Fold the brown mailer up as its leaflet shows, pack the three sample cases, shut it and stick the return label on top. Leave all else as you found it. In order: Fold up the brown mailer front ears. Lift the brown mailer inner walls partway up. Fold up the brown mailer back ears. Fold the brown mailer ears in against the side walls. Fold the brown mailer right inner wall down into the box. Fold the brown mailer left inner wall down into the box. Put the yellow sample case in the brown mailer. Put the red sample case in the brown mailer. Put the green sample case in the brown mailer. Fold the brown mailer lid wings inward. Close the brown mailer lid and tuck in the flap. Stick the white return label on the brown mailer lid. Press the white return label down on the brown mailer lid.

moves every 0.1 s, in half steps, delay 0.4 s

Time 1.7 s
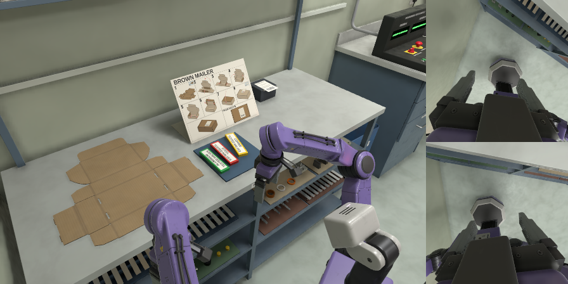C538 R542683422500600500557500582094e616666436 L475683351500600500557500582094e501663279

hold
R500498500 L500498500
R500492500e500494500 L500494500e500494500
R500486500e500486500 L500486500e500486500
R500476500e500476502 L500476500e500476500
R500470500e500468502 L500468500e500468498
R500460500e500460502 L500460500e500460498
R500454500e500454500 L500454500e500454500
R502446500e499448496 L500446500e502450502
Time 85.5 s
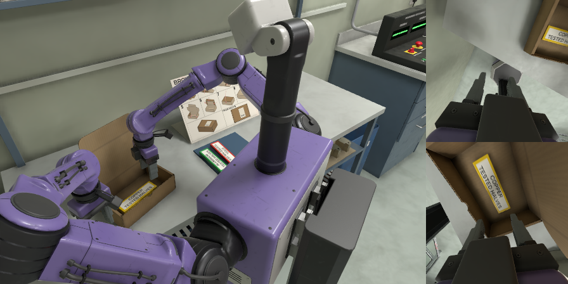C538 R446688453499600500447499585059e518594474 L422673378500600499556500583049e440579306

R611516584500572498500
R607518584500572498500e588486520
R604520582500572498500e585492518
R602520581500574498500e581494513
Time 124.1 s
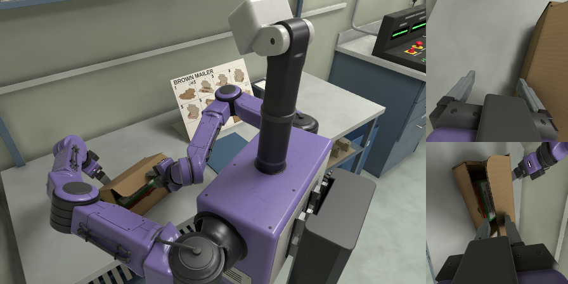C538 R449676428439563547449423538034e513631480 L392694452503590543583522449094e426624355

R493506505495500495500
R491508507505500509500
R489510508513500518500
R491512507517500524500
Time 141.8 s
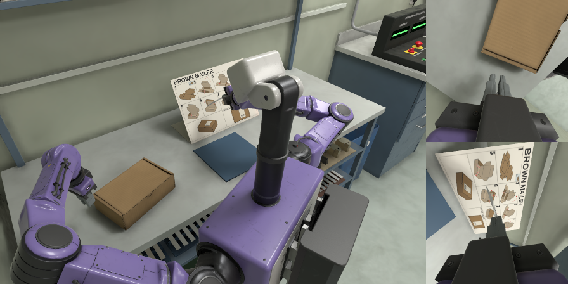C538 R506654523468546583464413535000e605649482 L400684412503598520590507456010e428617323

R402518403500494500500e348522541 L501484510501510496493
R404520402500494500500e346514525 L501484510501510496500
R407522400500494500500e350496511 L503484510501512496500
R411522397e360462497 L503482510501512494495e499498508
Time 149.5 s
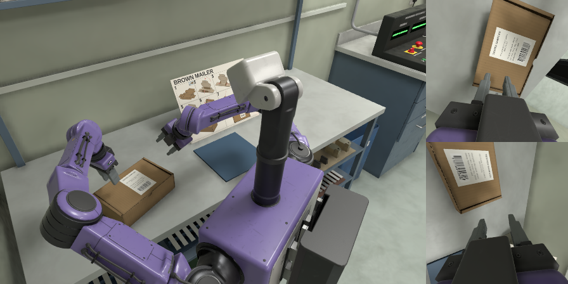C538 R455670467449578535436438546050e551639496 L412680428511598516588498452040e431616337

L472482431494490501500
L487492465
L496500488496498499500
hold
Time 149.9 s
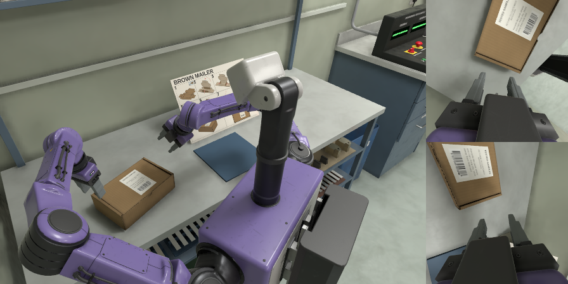C538 R455670468450579535436438546050e551639496 L404675409509599513592497461050e431612322

hold
hold
hold
hold
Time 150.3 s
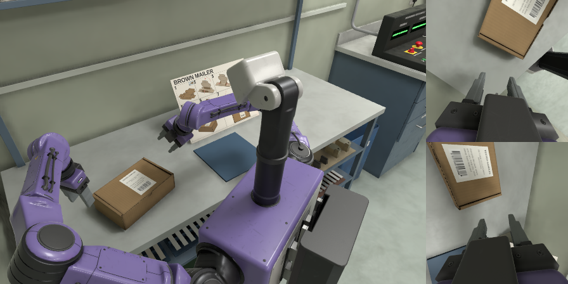C538 R455670468450579535436438546050e551639496 L401673402508599511593496465050e431612320

hold
hold
hold
hold
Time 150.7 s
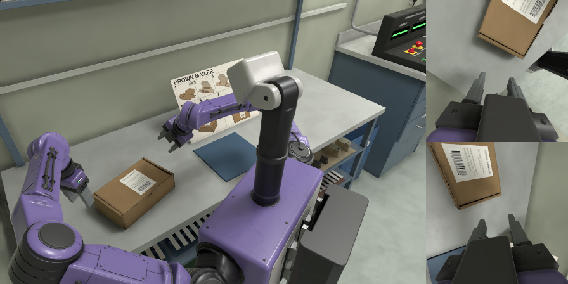C538 R455670468450579535436438546050e551639496 L401673402509599511593496465050e431612320

hold
hold
hold
hold
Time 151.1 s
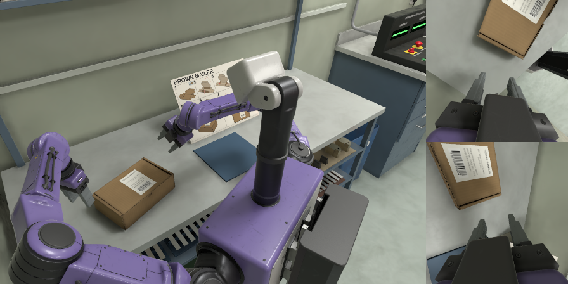C538 R455670468450579535436438546050e551639496 L401673402509599511593496465050e431612320

done
